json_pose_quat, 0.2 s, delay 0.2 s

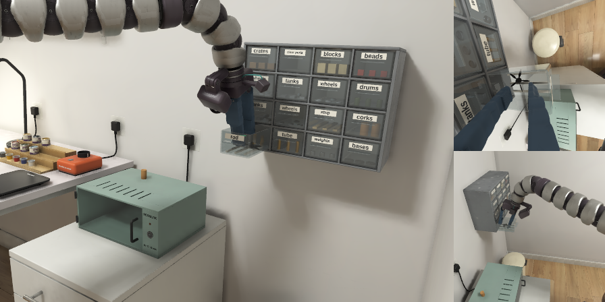R 786 301 359, 24 24 -94, -66 -67 -34, 44. Camera 484 -635 585, 26 93 -25, 96 -26 5
{"arm": {"position": [0.786, 0.301, 0.359], "rotation": [0.159, -0.911, 0.374, -0.067], "gripper": 0.044}}

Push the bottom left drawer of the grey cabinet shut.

{"arm": {"position": [0.776, 0.291, 0.394], "rotation": [0.158, -0.911, 0.374, -0.067]}}
